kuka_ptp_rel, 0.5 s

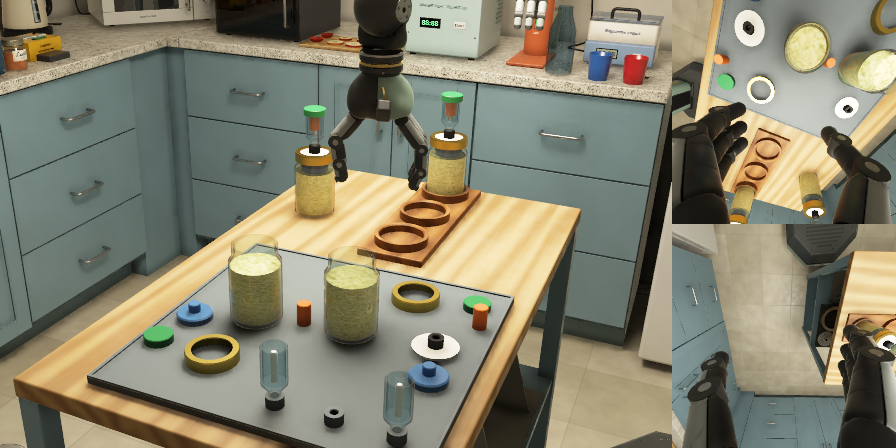R joints -36 135 38 111 -69 29 55, 491 -322 333, 0 0 -100, 0 100 0, 126, tips 0 -75 145, 23 74 147, 0 74 147, -23 74 147. L joints 112 44 -133 69 -71 25 -52, 610 443 219, -1 -1 -100, 97 26 -1, 86, tips 0 53 145, 23 -51 146, 0 -51 147, -23 -51 147. Torso joints 840. Base. Camera 313 1489 615, 30 -87 -40, -94 -33 1

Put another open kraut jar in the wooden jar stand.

R: PTP_REL {A1 -0.23, A2 -0.14, A3 -0.07, A4 0.13, A5 0.20, A6 -0.32, A7 0.08}
L: PTP_REL {A1 -10.91, A2 0.43, A3 3.12, A4 -19.65, A5 0.14, A6 2.14, A7 -15.71}
L: GRIP(85.9)
SET_torso({t1 2.5})
